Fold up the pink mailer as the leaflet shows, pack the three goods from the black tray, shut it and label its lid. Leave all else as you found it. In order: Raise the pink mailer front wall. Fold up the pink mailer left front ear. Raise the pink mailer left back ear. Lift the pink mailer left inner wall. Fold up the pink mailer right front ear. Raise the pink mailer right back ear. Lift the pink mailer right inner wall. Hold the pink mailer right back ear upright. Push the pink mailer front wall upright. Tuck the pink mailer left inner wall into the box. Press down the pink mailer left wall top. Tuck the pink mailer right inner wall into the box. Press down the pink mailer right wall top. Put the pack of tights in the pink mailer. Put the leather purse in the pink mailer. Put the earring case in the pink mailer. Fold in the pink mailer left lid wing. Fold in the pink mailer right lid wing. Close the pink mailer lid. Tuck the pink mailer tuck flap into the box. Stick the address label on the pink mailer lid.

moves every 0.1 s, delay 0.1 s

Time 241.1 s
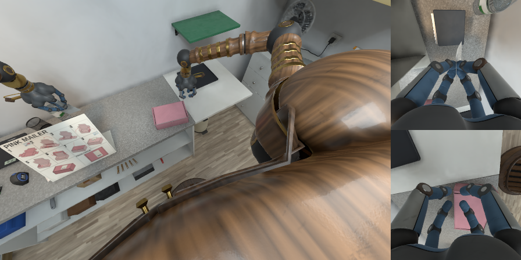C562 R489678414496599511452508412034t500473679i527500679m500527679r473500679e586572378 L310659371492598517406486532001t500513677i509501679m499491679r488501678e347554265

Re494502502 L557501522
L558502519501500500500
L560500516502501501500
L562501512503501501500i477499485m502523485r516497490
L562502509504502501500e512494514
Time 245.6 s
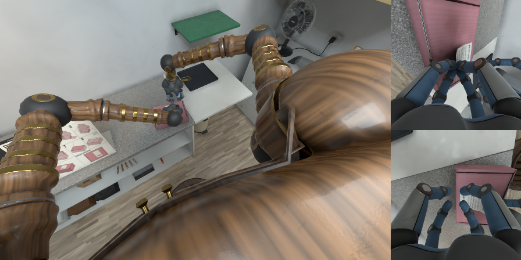C562 R466682409497599512452509413034t500473679i527500679m500527679r473500679e565577383 L463691380481574564417453530001t500513677i509502679m499492679r488501678e390588307

hold
hold
hold
hold
R498499498 L498499499i474501482m503525483
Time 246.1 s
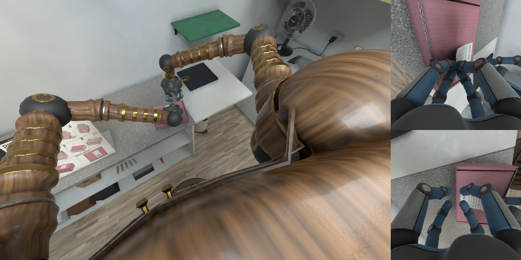C562 R465682409497599512452509413034t500473679i527500679m500527679r473500679e564577383 L463690380481574564417453530001t500513677i509502679m499492679r488501678e389588307

R498499498 L497500499
hold
hold
hold
R491506494
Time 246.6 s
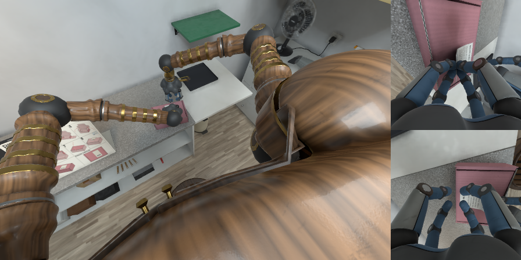C562 R464682409497599512452509413034t500473679i527500679m500527679r473500679e564577383 L462690380481574564417453530001t500513677i509502679m499492679r488501678e389588307

R482512489 Lt501491495
R478515487 L499499498
R480515488
R488515493e483509500
R496515496
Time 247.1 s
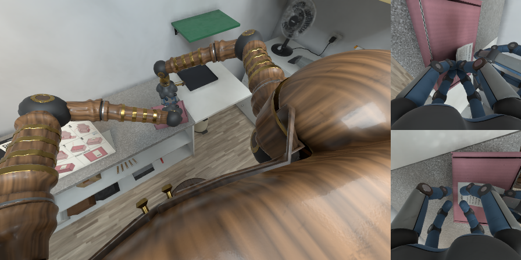C562 R455689404497599512452509413034t500473679i527500679m500527679r473500679e554583383 L462690380481574564417453530001t500513677i509502679m499492679r488501678e389588306

R500513499
R501510498
hold
R500505499 Lt501489494i471501479m503528480r514492492
Lt501487492i468501476m503531477r517493489
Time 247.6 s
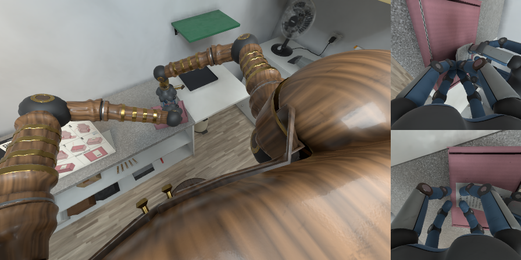C562 R455693404496599512452509413033t500473679i525499678m499525678r473500679e554585383 L462690381481574564417453530001t500513678i509502679m499492679r488501678e389588307

Ri502501502m501502502 Lt501485491i466501474m503533475r520493488
Rm502503502 Lt501489493i473501481m503526482r515496491
Ri503502502 Lt500496498i490500495m501509495r505498498
Ri503502502 Lt500501500i501500500m500499500r499500500
Rm502504502 Lt500501500i501500500m500499500r498499500
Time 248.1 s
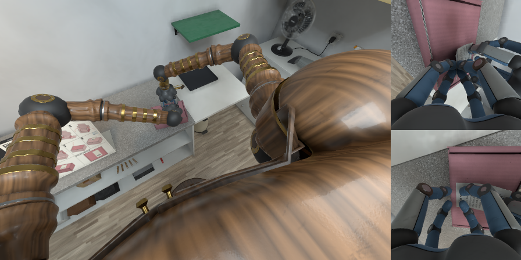C562 R455693405497599511452508413033t500473679i526499678m499525678r473500679e553585383 L462690381481574564417453530003t500514678i510502680m499491679r488502678e389588307

Lt500502499i502500499m500498499
Ri504502502 Lt500502500i502500499m500498499r497499500
Ri504502503m502504503 Lt500506500i507500499m500494499r494499500
Lt500509501i512499500m500490500r490499501
Ri504502503 Lt500506501i514499500m500491500r492499501
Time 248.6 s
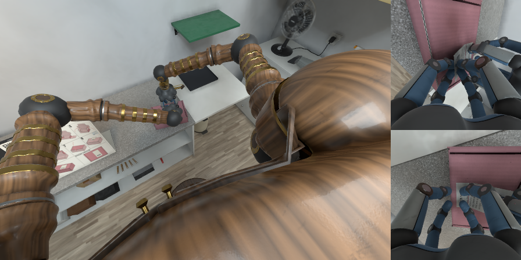C562 R455693405497599511452508413033t500473679i526500678m500526678r473500679e553585383 L462690381481574564417453530013t500519678i513501678m499486678r483501678e389588307

Rm502504502 Lt500502501i513500501r497499501
Ri505501502m502504502 Lt500498500i511501501m501497500
Rm502504502
Rm502504502 Lt500499500i505501501
Ri504499502 L500497494i502501501
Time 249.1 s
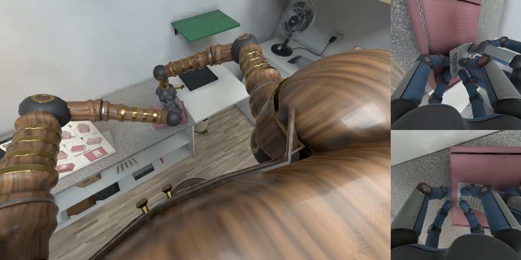C562 R455693404497599511452508413034t500473679i527502679m500526679r473500679e553585383 L462690381481574565417453530023t500522678i526499678m500478678r478500679e389588307

L502496490
Ri504498502 L503494485498499500500i499500501e500494501
R501504500i504497502m501504502 L503490479495499499500i498499500
R501498500501500500500i503496502m498503502 L494484473492500498500i496499499
R501491499500500499500 L480480468490500497500e471477485
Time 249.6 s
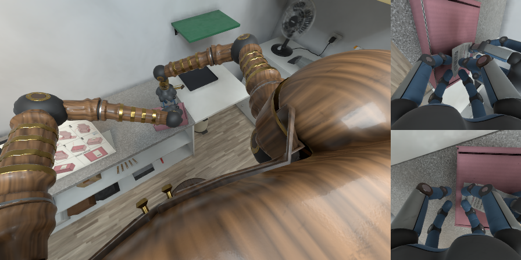C562 R455693404497599510452507413036t500473679i528502679m504528679r473500679e553585383 L463688374482577561417455532024t500522679i526501680m500478678r478500679e388586307

R502488492498500499500i501497501m497502501 L466477471489500497500i496499499e462468478
R503489483497500499500i498500499m498498499 L457476474488500497500e459466472
R506493475496500499500i497501498m499497498e501500500 L452476478489499497500e459466467
R509497470496500499500e506502499 L451478481491499497500e463467464
R510501468496500499500i498501499m500498499e505504499 L454480484493500498500e468469466
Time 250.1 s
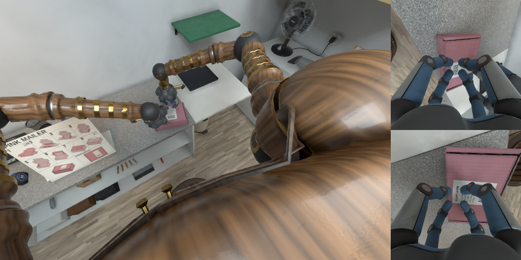C562 R458689396498600505452504413036t500473679i528499679m500528680r473500679e556583383 L443676360486588545414467539024t500522679i522500679m500478678r478500679e369570293

R509505470496500498500e502506499 L460484487494500499500e474475470
R506508480497500499500e499508499 L476490493e486486483
R502511491 L492497497
R501512498
R501511499
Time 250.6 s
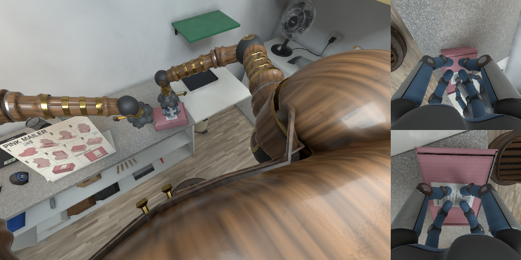C562 R461693386500600501452500412034t500473679i527500679m500527679r473500679e559585383 L429671356488591539414471542024t500522679i522500679m500478678r478500679e358559282

hold
hold
R500496498t500499501
R500486498
R500471499e501485502
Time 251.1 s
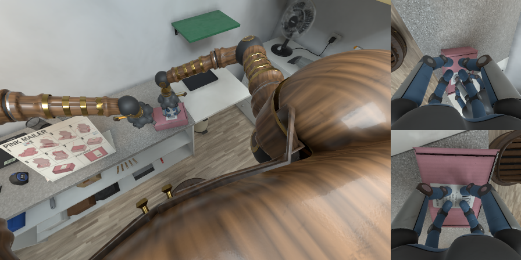C562 R461692386500600501452500412034t500473679i527500679m500527679r473500679e559585383 L429671356488591539414471542024t500522679i522500679m500478678r478500679e358559282

R500459499e502476503
R501454499e501473503
R500457498
R500473498
hold
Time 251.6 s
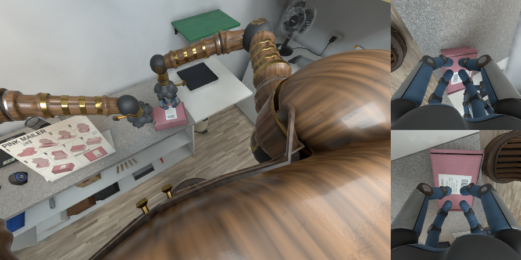C562 R461671386499600501452500412034t500473679i527500679m500527679r473500679e562573384 L429670356488591539414470542024t500522679i522500679m500478678r478500679e358559282

hold
hold
L500499499
hold
L501499498
R501499498 L501499498
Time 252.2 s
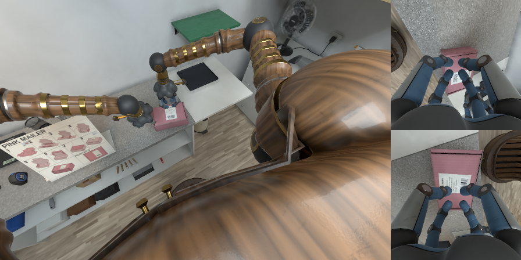C562 R461671386500600500452500412034t500473679i527500679m500527679r473500679e562572384 L429670356488591539414470542024t500522679i522500679m500478678r478500679e358558281

hold
hold
hold
R496516505500501500500
R492533511500502499500
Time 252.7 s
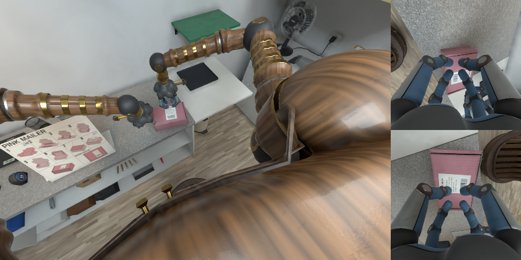C562 R461672386500600500452500413034t500473679i527500679m500527679r473500679e562572384 L429670356488591539414470542024t500522679i522500679m500478678r478500679e358559282

R490541514e480526499
R490539513500502500500e482524498
R494530507e487519498
R499520500e494515498
R501512498e495508499
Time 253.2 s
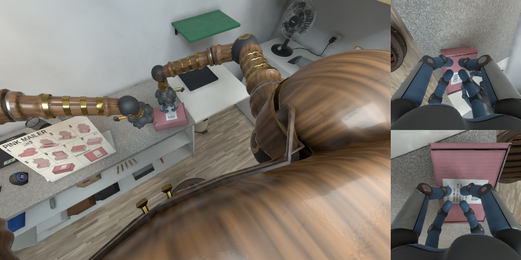C562 R457693392501600499449500414034t500473679i527500679m500527679r473500679e555586383 L430671356488591539414471542024t500522679i522500679m500478678r478500679e358559281

R501510498e496508499
R500506498e496507499
R499505498
R499498498
R500491496r499499501
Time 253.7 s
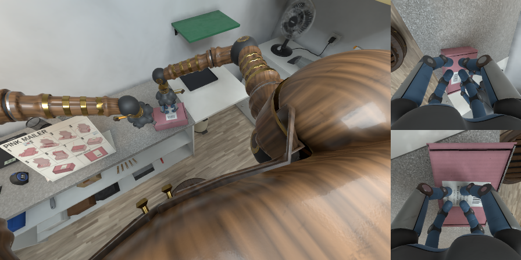C562 R457694393500600501449501414033t500474678i527500679m500527679r474501678e554587383 L429671356488591539414470542024t500522679i522500679m500478678r478500679e358559282

R503487488
R506488478
R507496474e504498500
R506504476r501500500e500501500
R503508486
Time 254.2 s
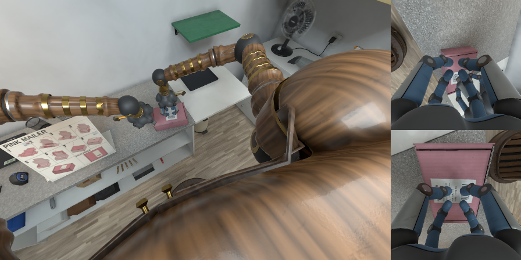C562 R459691384500600500449500414034t500473679i527500679m500527679r473500679e557584383 L430670356488591539414470542024t500522679i522500679m500478678r478500679e358559282

R501509495
R500509499
R500508499
R500505498r499500500
R501503498
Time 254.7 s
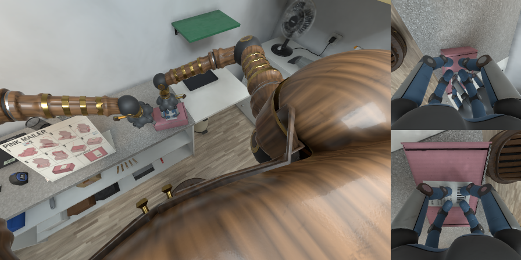C562 R460694382500600500449500414033t500474678i527500679m500527679r474500678e557586383 L429670356488591539414470542024t500522679i522500679m500478678r478500679e358559282

R501496498
R501486499
R502471501
R505459503e508477502
R511454506e512470502
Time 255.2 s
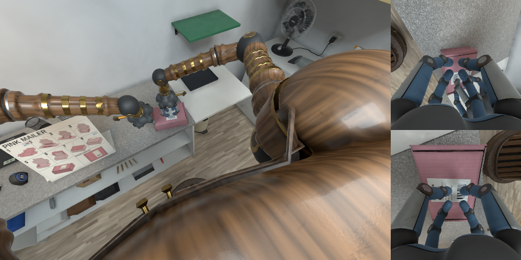C562 R460686382500600500449500414034t500473679i527500679m500527679r473500679e559583383 L430670356488591539414471542024t500522679i522500679m500478678r478500679e358559281

R519455509
R527460512
R531465514
R521480508
R507494502
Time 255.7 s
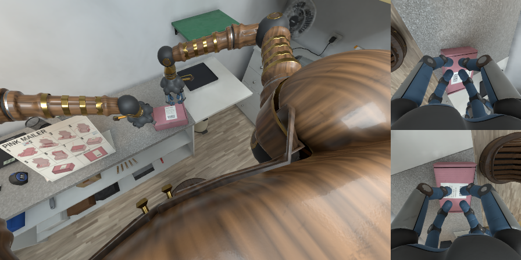C562 R473664389500600500449500414034t500473679i527500679m500527679r473500679e572568382 L429670356488591539414470542024t500522679i522500679m500478678r478500679e358559282

hold
R498500498
hold
hold
hold
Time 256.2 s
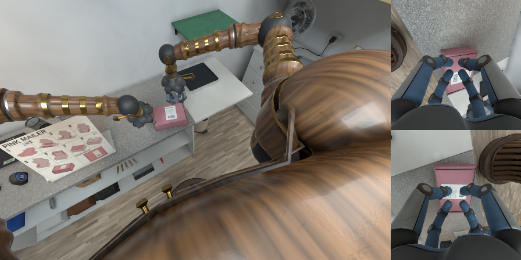C562 R473664389500600500449500414034t500473679i527500679m500527679r473500679e574568382 L429670356488591539414471542024t500522679i522500679m500478678r478500679e358559281

hold
R500499499
hold
hold
hold
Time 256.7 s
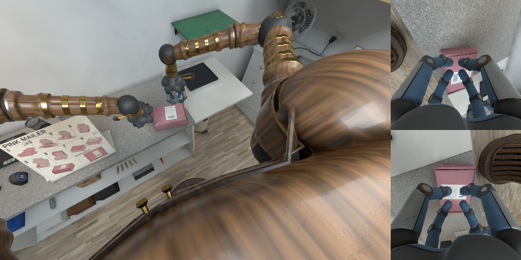C562 R473664389500600500449500414034t500473679i527500679m500527679r473500679e574568382 L429670356488591539414470542024t500522679i522500679m500478678r478500679e358559282

hold
hold
hold
hold
hold
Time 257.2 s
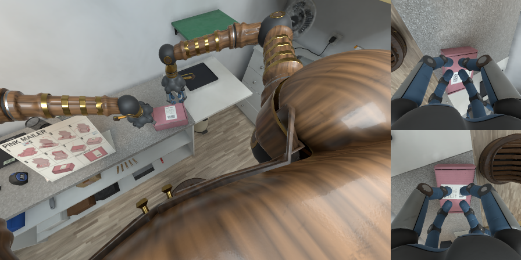C562 R473664389500600500449500414034t500473679i527500679m500527679r473500679e574568382 L429670356488591539414470542024t500522679i522500679m500478678r478500679e358559282

done
